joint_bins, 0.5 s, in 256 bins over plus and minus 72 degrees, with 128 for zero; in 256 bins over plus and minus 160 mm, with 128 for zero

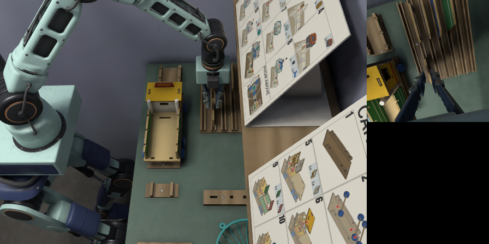R joints -28 39 -13 98 12 45 99, 519 167 84, -1 1 -100, 100 0 -1, 18. Torso joints 344. Base. Camera 515 -562 1024, -8 57 -82, 100 3 -7

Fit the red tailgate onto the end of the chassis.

128 129 128 127 128 128 129 32 128 128 128 128
